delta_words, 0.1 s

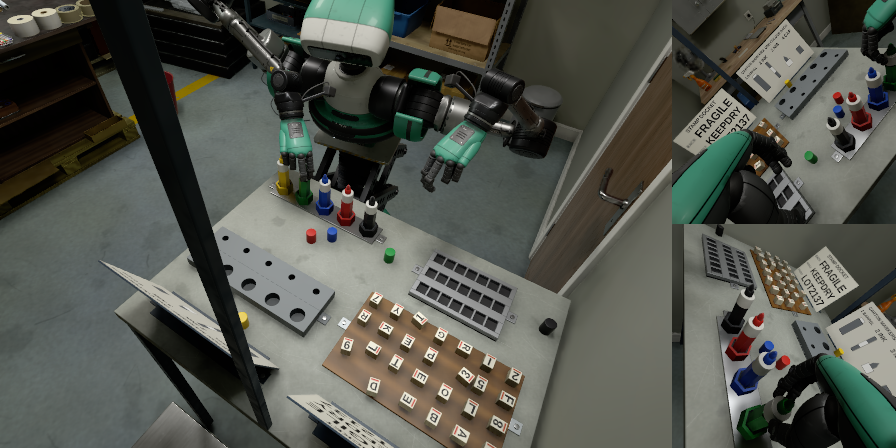R -61 670 779, 1 100 1, 23 1 -97, 20, tips 15 30 124, 24 65 125, 6 64 125, -10 43 56, -22 42 51. L 247 577 656, 0 100 0, 77 0 64, 47, tips 15 -16 125, 24 -78 126, 7 -77 125, -10 -40 66, -21 -39 60. Base. Camera 1639, 2 75 67, 100 -3 0

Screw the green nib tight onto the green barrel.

R left 2 near 1 cw 24 tipleft 1 close 15t504518494i498490497m500493497r500500500l500500500 L left 1 near 1 tipaway 0 close 1t500499500i500500500m500500500r500500499l500500500 B500500500
